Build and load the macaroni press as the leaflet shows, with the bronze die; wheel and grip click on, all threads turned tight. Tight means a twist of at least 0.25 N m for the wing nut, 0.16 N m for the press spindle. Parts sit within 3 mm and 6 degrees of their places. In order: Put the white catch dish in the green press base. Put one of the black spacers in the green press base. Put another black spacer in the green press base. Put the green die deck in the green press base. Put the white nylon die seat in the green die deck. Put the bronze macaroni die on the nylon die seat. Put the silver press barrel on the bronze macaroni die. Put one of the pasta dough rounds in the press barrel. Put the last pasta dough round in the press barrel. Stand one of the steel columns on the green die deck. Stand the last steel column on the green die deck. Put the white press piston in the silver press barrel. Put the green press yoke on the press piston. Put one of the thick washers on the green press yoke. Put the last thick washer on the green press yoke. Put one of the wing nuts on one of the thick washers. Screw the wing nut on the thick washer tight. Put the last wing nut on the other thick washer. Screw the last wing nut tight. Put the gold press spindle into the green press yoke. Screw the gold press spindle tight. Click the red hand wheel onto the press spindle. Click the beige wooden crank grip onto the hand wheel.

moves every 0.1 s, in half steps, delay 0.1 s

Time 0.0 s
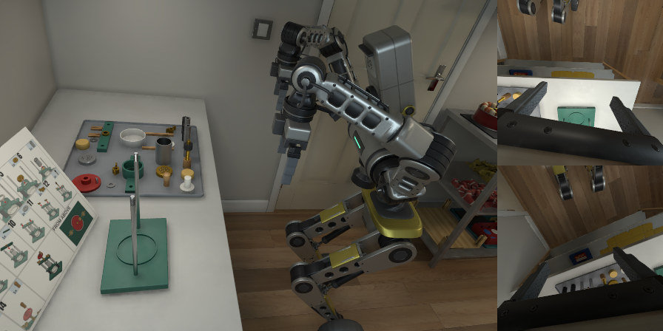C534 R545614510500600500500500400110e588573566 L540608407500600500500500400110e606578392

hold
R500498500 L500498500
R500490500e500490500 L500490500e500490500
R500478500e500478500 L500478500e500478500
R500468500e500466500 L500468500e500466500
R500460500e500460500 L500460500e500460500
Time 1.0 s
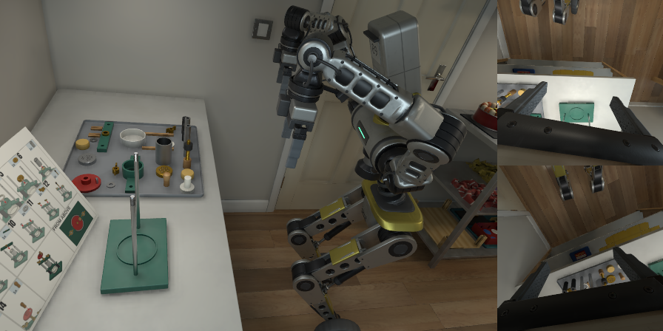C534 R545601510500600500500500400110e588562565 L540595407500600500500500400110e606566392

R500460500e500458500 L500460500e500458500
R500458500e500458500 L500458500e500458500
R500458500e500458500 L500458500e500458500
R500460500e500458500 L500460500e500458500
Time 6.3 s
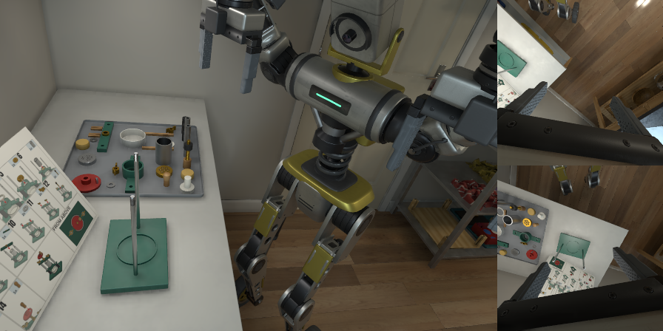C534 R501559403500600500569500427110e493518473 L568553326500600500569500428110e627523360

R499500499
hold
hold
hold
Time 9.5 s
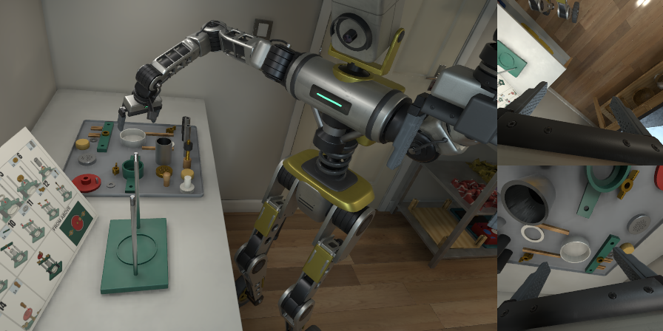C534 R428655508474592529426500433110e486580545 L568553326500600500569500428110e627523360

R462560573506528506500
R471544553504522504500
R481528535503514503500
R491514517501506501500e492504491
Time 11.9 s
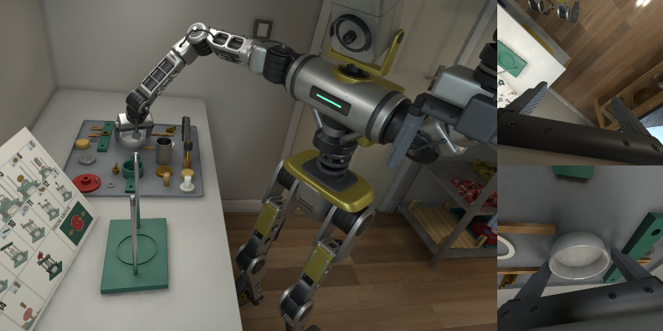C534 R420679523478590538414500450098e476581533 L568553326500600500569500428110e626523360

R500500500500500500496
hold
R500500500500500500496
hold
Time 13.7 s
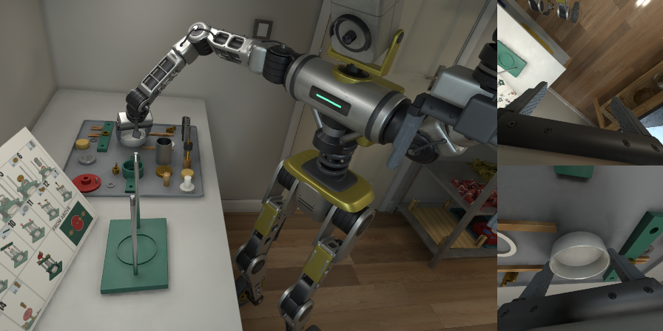C534 R420676523478590538414500450091e476580534 L568553326500600500569500428110e626523360

R501404499
R506390486501496499500
R513392468501490499500
R528426434500482500500
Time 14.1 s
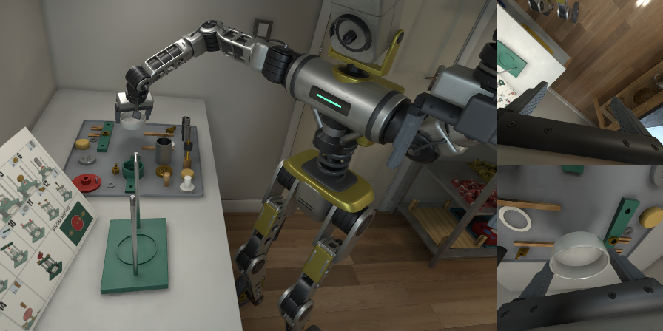C534 R421656521477590537415500448091e484579543 L568553326500600500569500428110e626523360

R543466403500474500500
R549496386501468499500
R551512382501466499500
R551518382500466500500
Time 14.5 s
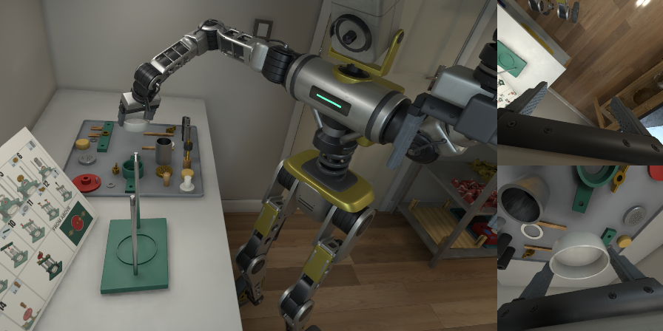C534 R430649501470590532427500432091e483579542 L568553326500600500569500428110e626523360

R553518382500466500500
R553518382499468499500
R552518384499468499500
R553516385499466499500
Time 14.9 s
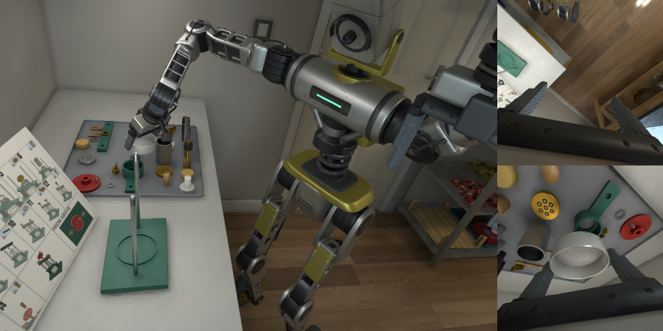C534 R441653475463590524445500416091e474578530 L568553326500600500569500428110e626523360

R556516385500466500500
R559518385500466500500
R560518387499468501500e473506393
R563516390497468500500
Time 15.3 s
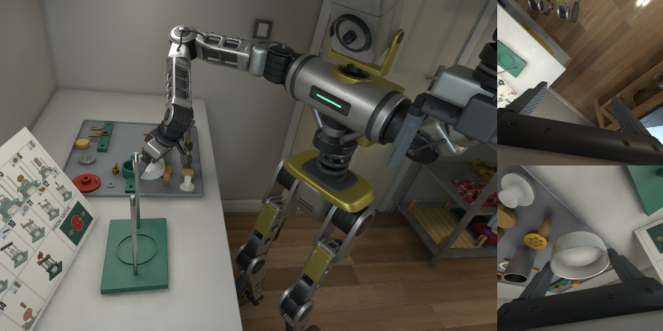C534 R453657451458590515468501405091e465580511 L568553326500600500569500428110e626523360

R565516391499466499500
R569518393500466500500
R572516393500466500500
R573516394500466500500
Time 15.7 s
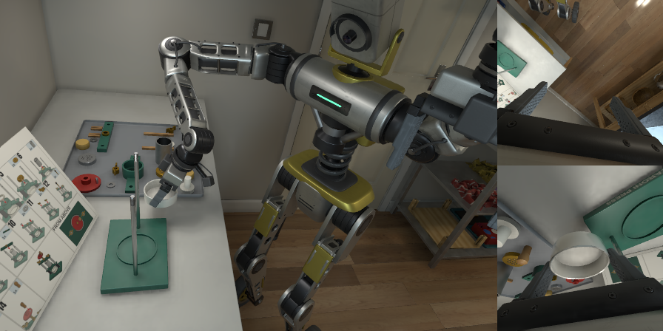C534 R467661427456590504492500400091e463582488 L568553326500600500569500428110e627523360

R572516395499468499500
R555518398499470499500
R530518404500472500500
R490518429500480500500
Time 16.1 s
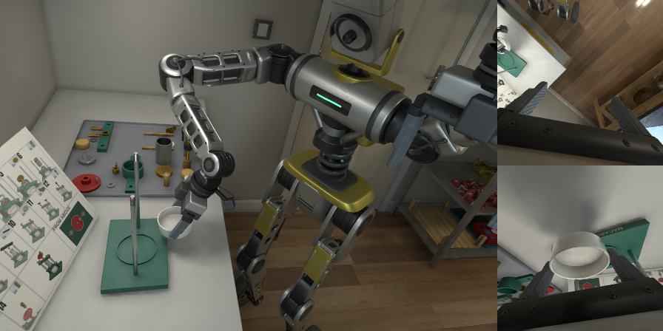C534 R481665403457590493517501402091e469587463 L568553326500600500569500428110e627523360

R454516455499490499500
R437512475497496500500
R435510484
R438510487
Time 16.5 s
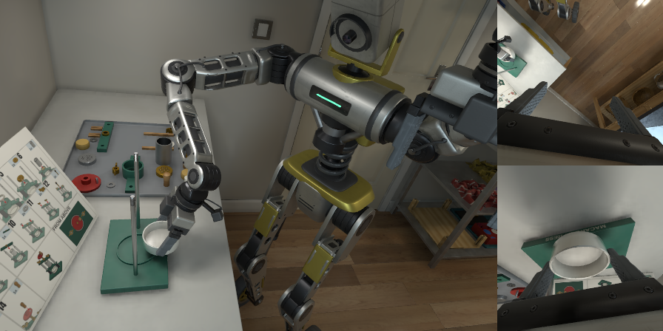C534 R472668396457590490522500402091e470588461 L568553326500600500569500428110e627523360

R439510489
R448508489
R459506492
R479502495
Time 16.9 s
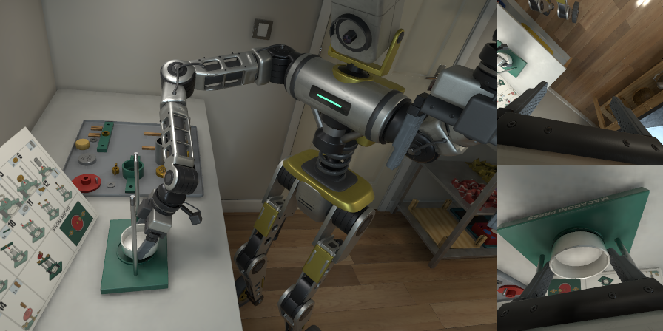C534 R460670393457590490522500402091e469589462 L568553326500600500569500428110e627523360

R493500498
hold
hold
R503504500
R504508502
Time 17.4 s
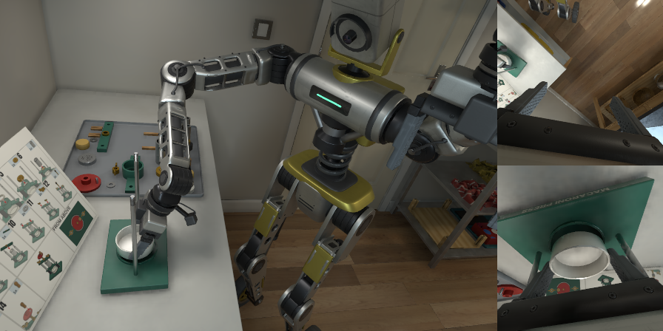C534 R458671393457590490522500402091e470589462 L568553326500600500569500428110e627523360

R504512502
R503512500
R501510501
R500508500
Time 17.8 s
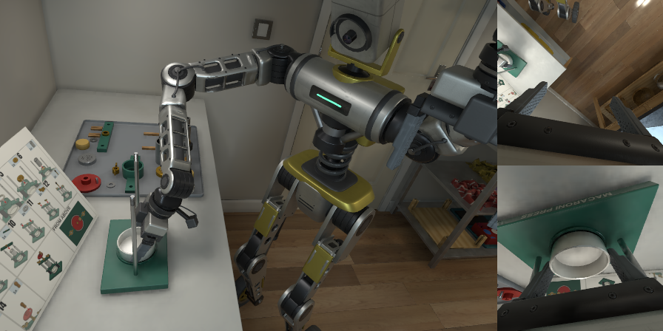C534 R459673393457590490522500402091e470591462 L568553326500600500569500428110e627523360

R500506500
hold
hold
R500500500501500499510
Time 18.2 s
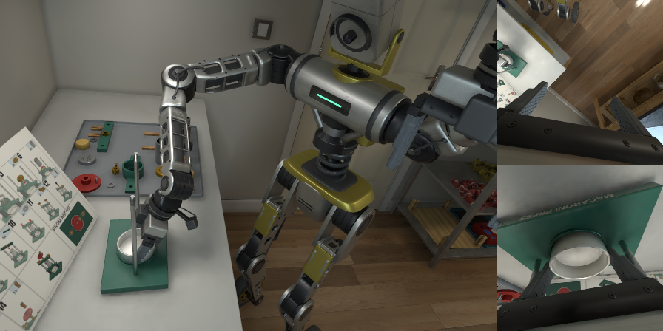C534 R458674393457590490522500402091e470591462 L568553326500600500569500428110e627523360

R500500500501500499507
hold
hold
R501498501
R511486503
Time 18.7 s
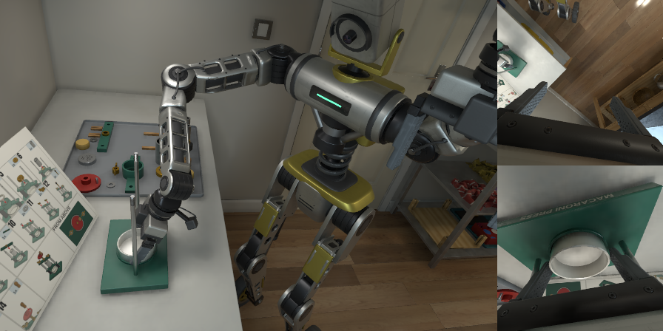C534 R459674393458590490522500402098e470591461 L568553326500600500569500428110e627523360

R524470508
R536452521500504497500e488468514
R542442540502510493500e482458528
R531452576503520483500
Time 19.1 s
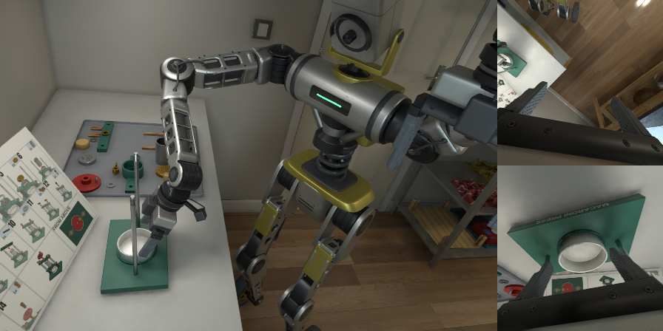C534 R464667396459591491520500402098e469588463 L568553326500600500569500428110e627523360

R518466608505530476460
R507474626502538470460
R506480630501540469460
R504482629499540467482
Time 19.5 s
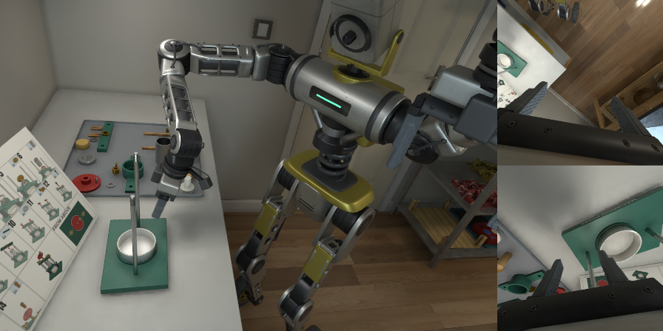C534 R468659419474597500498499400058e464582481 L568553326500600500569500428110e626523360

R503480627496540467500
R503480627494540467500
R503480627491540467500
R502480626489540469500
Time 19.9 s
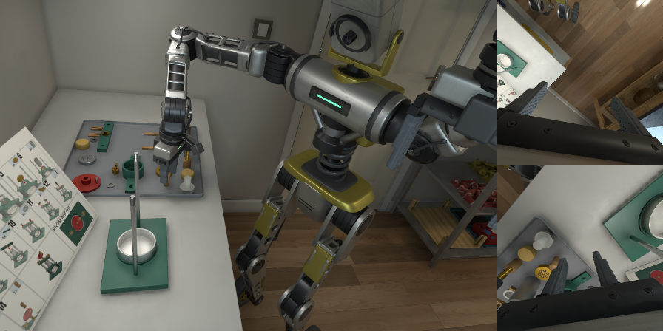C534 R469655446498600500469499405044e465580511 L568553326500600500569500428110e626523360

R502480623488540470500
R502478620485538470500
R502478620484538471500
R499478620481540474500
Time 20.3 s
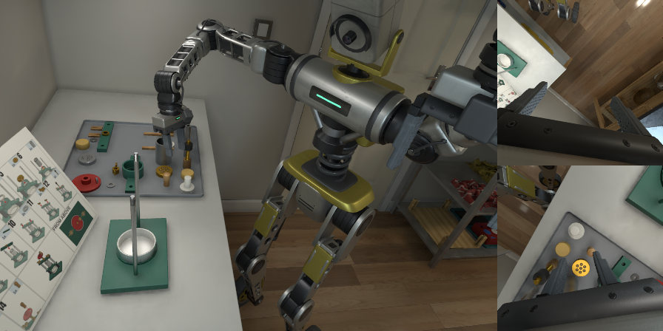C534 R469650472518597487444500417044e482579541 L568553326500600500569500428110e626523360

R497476619481540477500e614502579 Le501500499
R497476619479540478500e608504560
R496478617476538478500e602510546
R495476619475538480500
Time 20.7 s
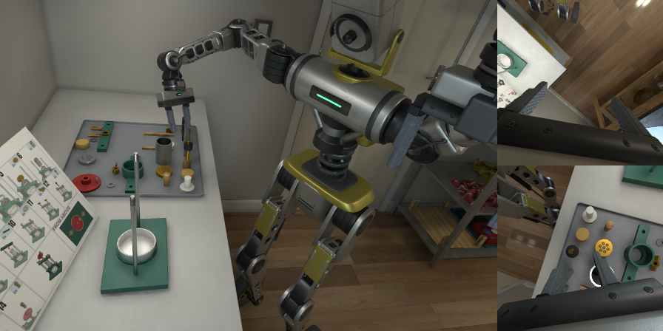C534 R469645498527590465422500438044e506578559 L568553326500600500569500428110e627523360

R493476617472538482500
R492476619472538485500
R490476617473538487500e544514508
R489480616472538488500e525522503
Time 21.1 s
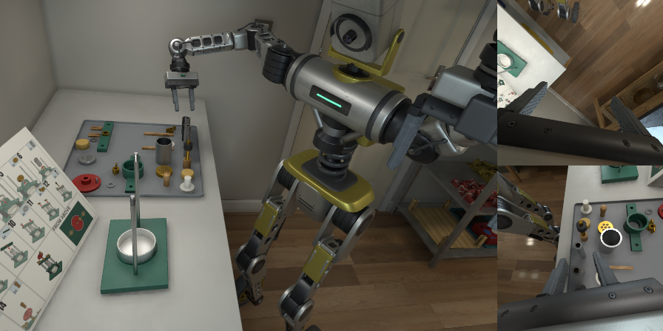C534 R467640523524576440407499462044e523580564 L568553326500600500569500428110e627523360

R491492612472538491500e508526500
R491524595476532495500e493534496
R493558573483524497500e476542490
R493580542490512498500
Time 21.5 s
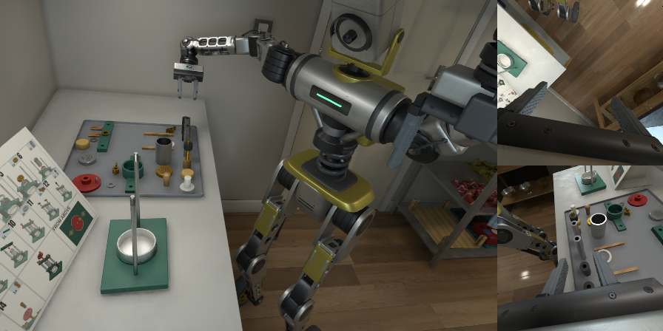C534 R466641545510561422401499487044e526586564 L569553326500600500569500428110e627523360

R497584517496506498500
R498570504
R499548501503500500500
R500526500
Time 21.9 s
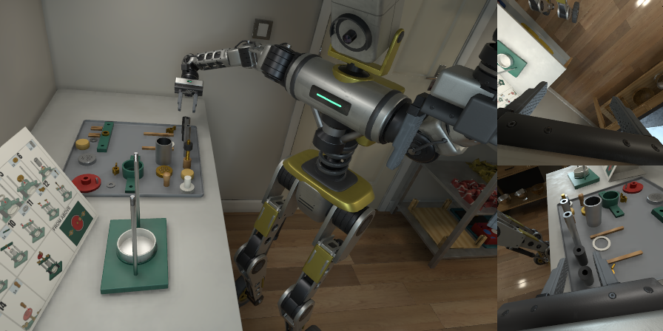C534 R465658549507558419400500491044e518596560 L568553326500600500569500428110e627523360

R500510500
hold
hold
R499514501
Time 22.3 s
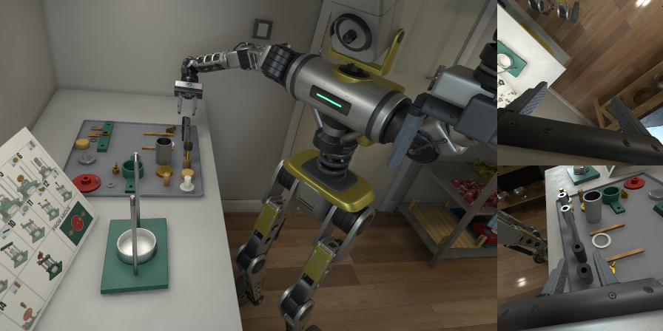C534 R465659549507559419400500491044e518597560 L568553326500600500569500428110e627523360

R497530503501500499500
R497540503
R499542501e483534483
R500536500e490534484
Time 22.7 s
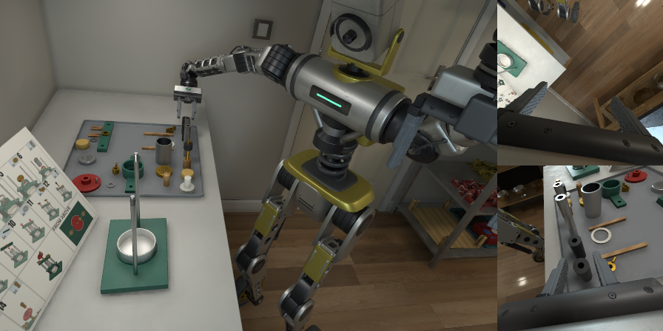C534 R465665549507559420400501491044e515600558 L568553326500600500569500428110e627523360

R501524499e495524489
R500512500
R500504500
hold
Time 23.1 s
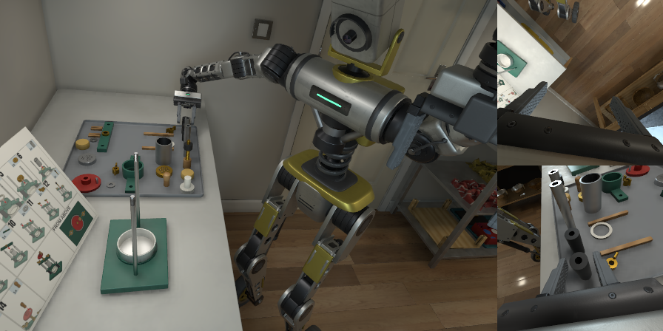C534 R465670549507559420400501491044e513605556 L568553326500600500569500428110e627523360

R500500500500500500493
R500500500
R500500500500500500493
hold
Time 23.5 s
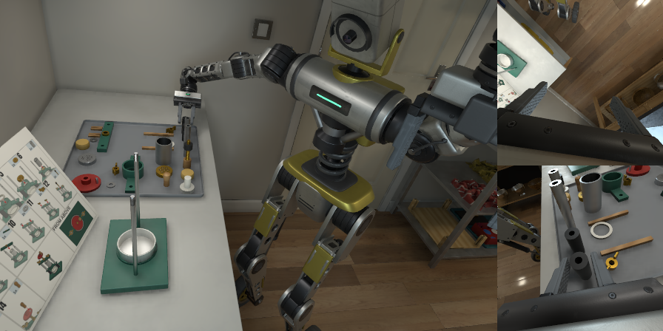C534 R465670549508559420400501491030e513605556 L568553326500600500569500428110e627523360

R500500500500500500493
hold
R500500500500500500493
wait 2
R500482500
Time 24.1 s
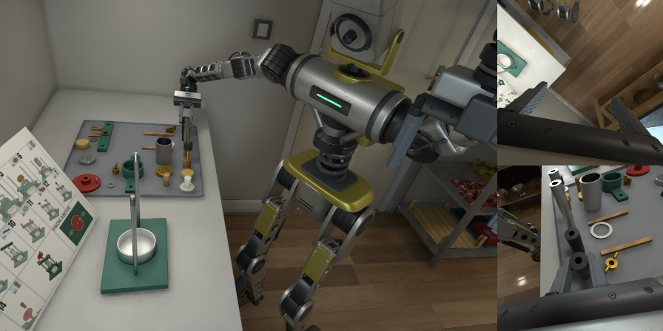C534 R465670549507559420400501491027e513605556 L568553326500600500569500428110e627523360

R500464500
R500450500
R500440500499500501500
R500418500
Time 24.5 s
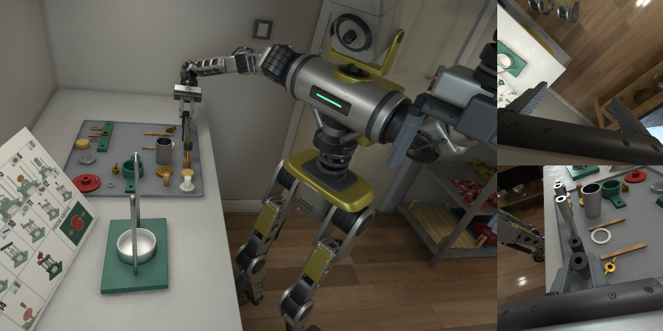C534 R465662549507560420400500491027e517601558 L568553326500600500569500428110e627523360

R500400494
R501392472499502499500
R501398443499504499500
R500424411497506500500e559480510
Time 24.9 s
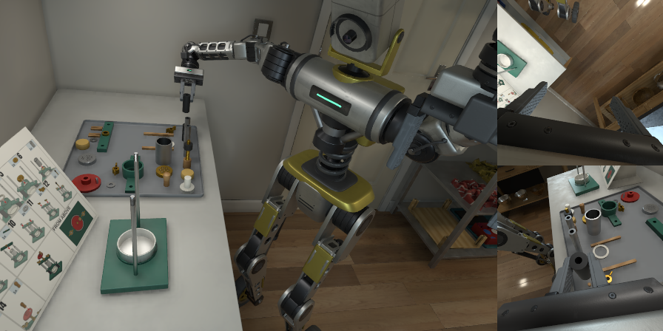C534 R465641545506559420400500492027e524591563 L568553326500600500569500428110e627523360

R502450387499508501500
R501462377499508501500
R501466374499508499500
R501468374497508500500
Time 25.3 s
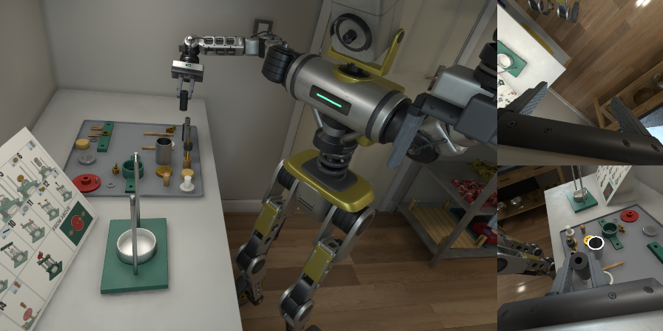C534 R465630522502560420400500497027e535587565 L568553326500600500569500428110e627523360

R501470374499508501500e500500500
R501468374499510501500
R501468374497510500500
R501468374499508499500
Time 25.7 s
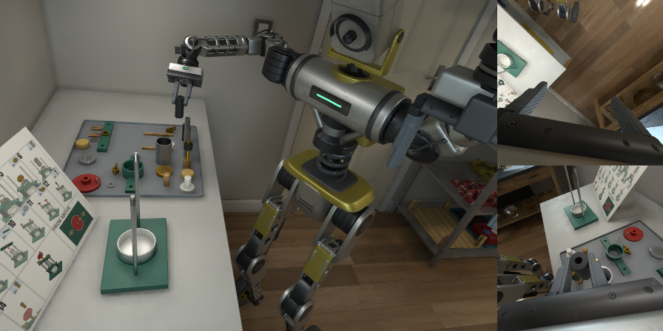C534 R466623495497559419400500504027e535585565 L568553326500600500569500428110e627523360

R501468374500508500500
R498468374499510501500
R498468374499510501500e415478484
R500468376500508500500
